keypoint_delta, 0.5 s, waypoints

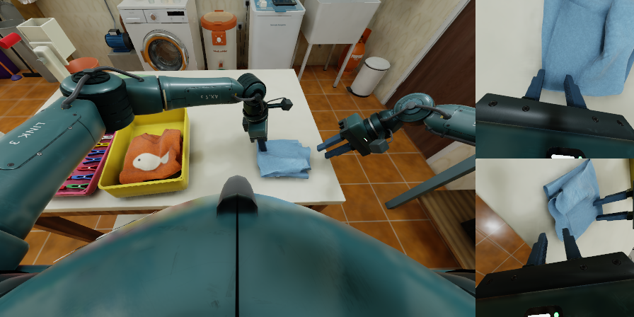R 264 425 326, -59 80 8, -77 -59 26, 29. L 87 458 385, 27 96 0, -11 3 -99, 36. Base. Head 0 55. Camera 1355, 0 82 57, 100 0 0

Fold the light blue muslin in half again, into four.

R502513531488493491488488472 L500502500499500505498500496 B500500500 E500500
